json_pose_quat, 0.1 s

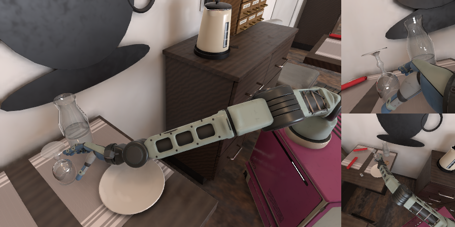R 1245 174 51, 81 41 -43, 53 -82 21, 81, tips 13 -10 103, 18 89 104, 3 90 105, -11 90 102, -24 88 86. Camera 974 587 585, -6 -77 -64, -100 7 1
{"arm": {"position": [1.245, 0.174, 0.051], "rotation": [0.062, -0.792, -0.291, -0.532], "gripper": 0.081, "thumb": [0.013, -0.010, 0.103], "index": [0.018, 0.089, 0.104], "middle": [0.003, 0.090, 0.105], "ring": [-0.011, 0.090, 0.102], "little": [-0.024, 0.088, 0.086]}}

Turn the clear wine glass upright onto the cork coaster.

{"arm": {"position": [1.261, 0.183, 0.047], "rotation": [0.058, -0.792, -0.289, -0.535]}}
